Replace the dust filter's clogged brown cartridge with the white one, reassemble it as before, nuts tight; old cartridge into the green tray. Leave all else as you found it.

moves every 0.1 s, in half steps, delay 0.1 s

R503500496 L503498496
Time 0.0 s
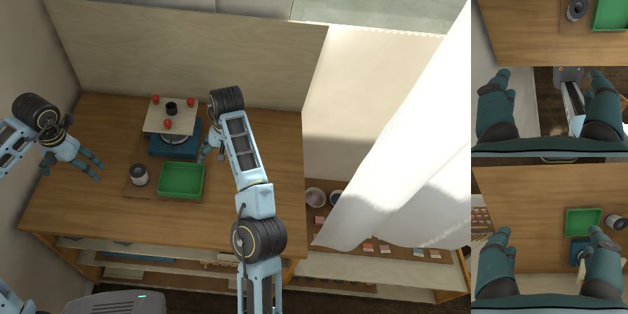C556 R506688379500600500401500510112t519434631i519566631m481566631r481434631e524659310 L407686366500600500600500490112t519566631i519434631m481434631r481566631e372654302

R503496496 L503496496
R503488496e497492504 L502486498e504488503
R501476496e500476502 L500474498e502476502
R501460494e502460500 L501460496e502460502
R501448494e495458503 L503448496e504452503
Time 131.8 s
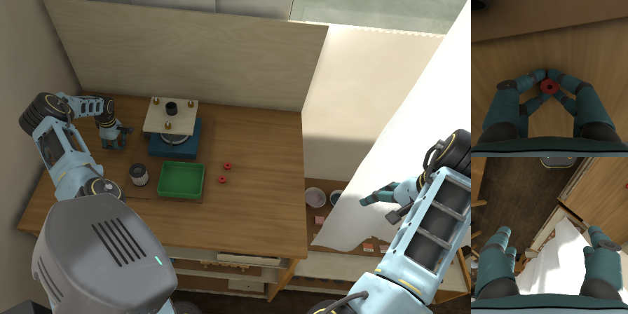C556 R588642312500600500450500586112t519434631i519566631m481566631r481434631e543614256 L404757438500600500478500402003t519505630i519486631m481495630r481514631e399651380

Li500497500r500503500
Lt500499499i500499500m500501499r500501500
Lt500501500i500501500m500500501r500499500
Lt500503500i500499500m500497501r500501500
Lt499504500i500497500m500496500r500503500
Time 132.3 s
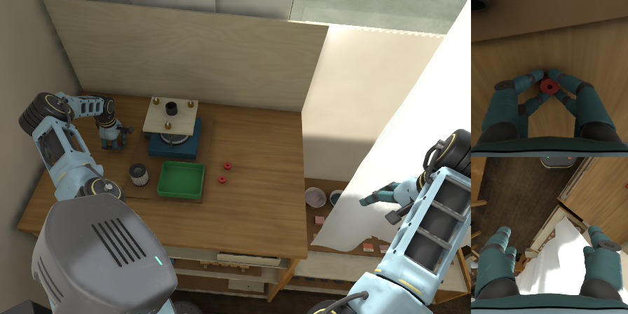C556 R588642312500600500450500586112t519434631i519566631m481566631r481434631e543614256 L404757438500600500478500402006t520506630i519484631m481494630r481516631e399651380

Lt499514500i500490500m500486500r500510500
Lt499526500i500483500m500474500r500517500
Lt499525500i500488500m500474500r500512500
Lt500512500i500495500m500487500r500505500
Lt500501500m500497500
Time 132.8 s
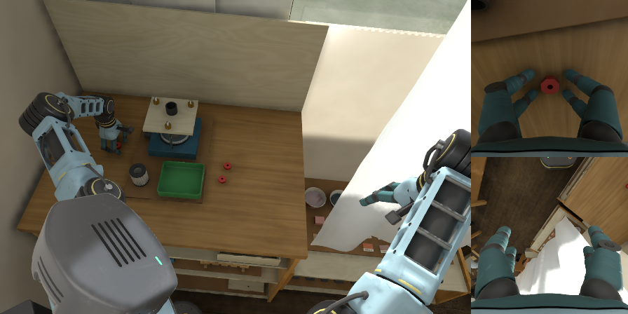C556 R588642312500600500450500586112t519434631i519566631m481566631r481434631e543614256 L404757438500600500478500402047t519532630i519470631m481469631r481530631e399651380

Lt500497501
hold
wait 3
L499490496
L499474496
L499448496500504500500
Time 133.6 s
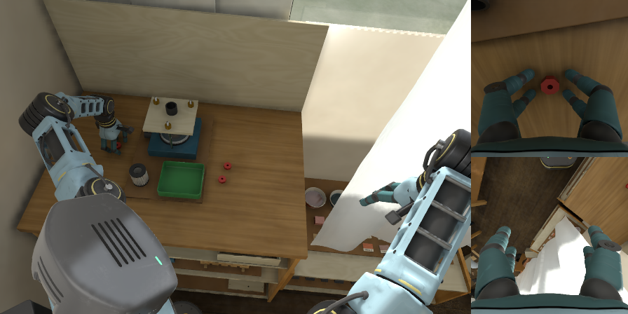C556 R588642312500600500450500586112t519434631i519566631m481566631r481434631e543614256 L404757438500600500478500402044t519530631i519470631m481469631r481530631e399651380

L500420498500508500500
L500396498500512500500
L500378498500514500500
L507368497500514500500
L516364500500514500500
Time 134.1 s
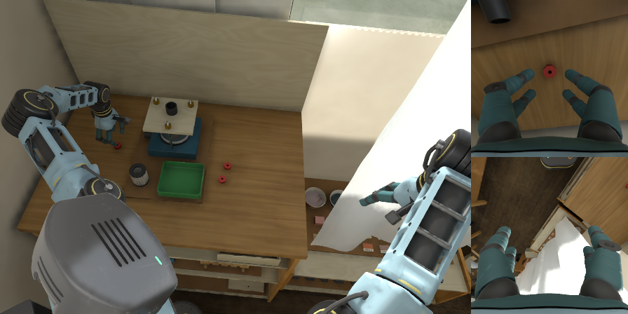C556 R588642312500600500450500586112t519434631i519566631m481566631r481434631e543614256 L404740438500600500473500404044t519530631i519470631m481469631r481530631e394643374

L534368503500514500500
L556378507500514500500
L575390510498514500500
L589404512498514500500
L603422514498514500500
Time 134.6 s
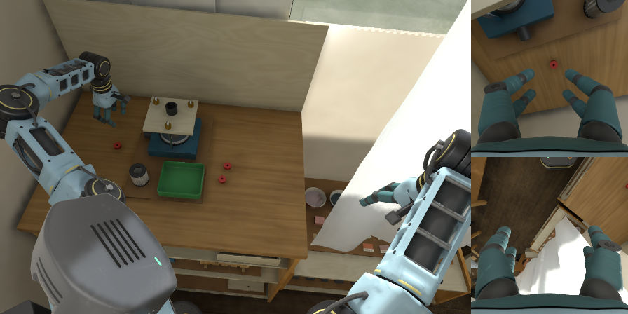C556 R588642311500600500450500586112t519434631i519566631m481566631r481434631e543614256 L411716439500600501464501407044t519530631i519470631m481469631r481530631e391635369

L617444516500514498500
L627464517500514498500
L633482518500514498500
L633492518500514498500
L625496517500514498500
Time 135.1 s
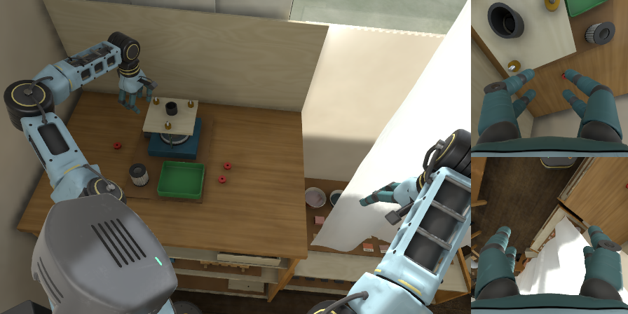C556 R588642312500600500450500586112t519434631i519566631m481566631r481434631e543614256 L434702443499600500454500411044t519530631i519470631m481469631r481530631e398639377

L607496514500514498500
L583498511500514500500
L556498505500512500500
hold
hold
